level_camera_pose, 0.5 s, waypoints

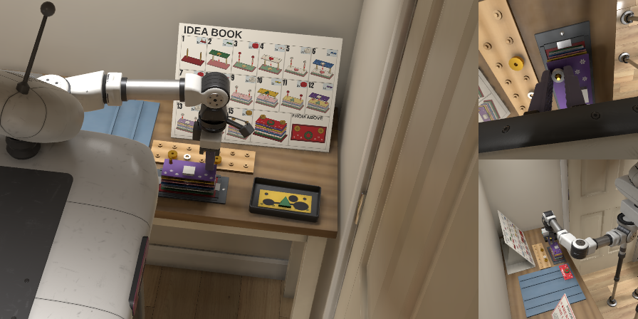R 26 1353 1398, 0 100 0, -9 0 -100, 17. Base. Camera 1434, 5 69 72, 100 -7 0
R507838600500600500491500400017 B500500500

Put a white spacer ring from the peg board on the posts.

R507839600500600500491500400011
